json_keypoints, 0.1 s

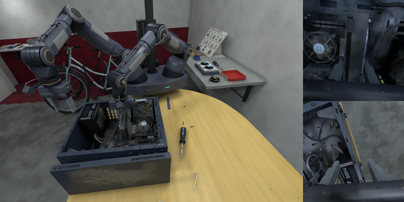R 442 -499 269, -1 1 -100, -38 -93 0, 63. L 405 -264 131, -4 0 -100, -16 -99 0, 39. Base. Camera 1000 -241 633, -80 17 -58, 24 97 -5
{"right": {"points": [442.9, -499.9, 389.0, 457.9, -460.8, 269.2, 426.5, -537.4, 268.9]}, "left": {"points": [409.5, -264.1, 251.4, 400.3, -292.9, 131.6, 410.1, -234.5, 131.4]}, "base": [0.0, 0.0, 0.000]}

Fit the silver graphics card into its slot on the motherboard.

{"right": {"points": [442.8, -500.0, 389.0, 457.9, -460.9, 269.2, 426.5, -537.5, 268.8]}, "left": {"points": [405.2, -263.5, 250.6, 402.3, -273.4, 130.7, 405.6, -253.5, 130.6]}, "base": [0.0, 0.1, 0.000]}
